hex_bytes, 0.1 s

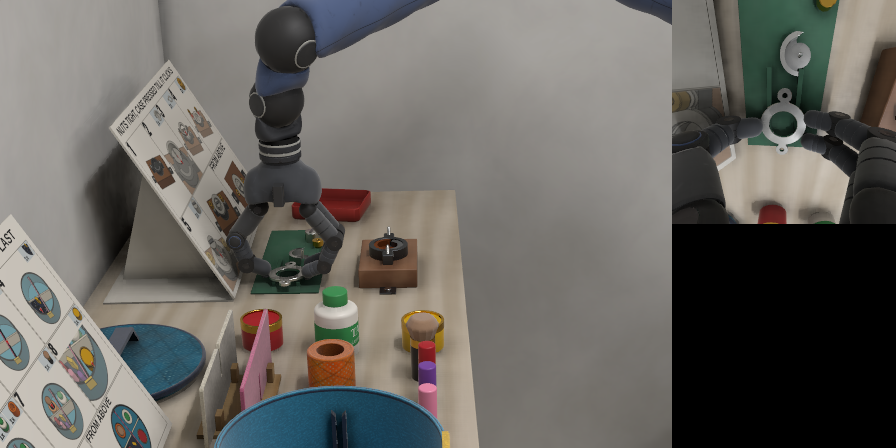R -101 643 1499, 0 100 1, 100 0 -8, 47, tips 0 -37 160, 15 32 160, -15 32 159. Base. Camera 1459, -2 36 93, 100 5 0

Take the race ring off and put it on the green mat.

7FE7FF809800800800C9E8007F180E800800800800800800800800800
